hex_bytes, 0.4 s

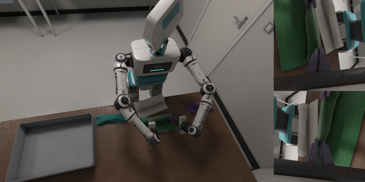R 179 1031 345, 8 69 72, 14 71 -69, 9. L 332 1028 379, -36 69 63, -14 -71 69, 5. Base. Camera 1888, 5 86 51, 100 -6 0

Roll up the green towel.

80F8F47A180F840802F4D81A6E87847DF8117F4F8E800800800
